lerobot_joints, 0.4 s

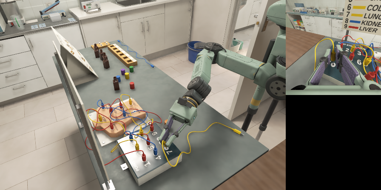R joints 86 94 -85 128 -126 30 44, 791 -53 99, 87 35 -34, 38 -93 2, 13. Torso joints 566. Base. Camera 1032 283 611, -35 -71 -60, -87 49 -7
{"j1.pos": 85.8, "j2.pos": 93.7, "j3.pos": -85.1, "j4.pos": 127.9, "j5.pos": -125.9, "j6.pos": 29.6, "j7.pos": 44.0, "grip.pos": 11, "t1.pos": 565.7, "forward.pos": 0.0, "left.pos": 0.0, "turn_left.pos": 0.0}

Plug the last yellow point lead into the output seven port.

{"j1.pos": 85.5, "j2.pos": 92.8, "j3.pos": -85.6, "j4.pos": 127.8, "j5.pos": -126.8, "j6.pos": 29.8, "j7.pos": 44.0, "grip.pos": 10, "t1.pos": 565.8, "forward.pos": 0.0, "left.pos": -0.2, "turn_left.pos": 0.0}
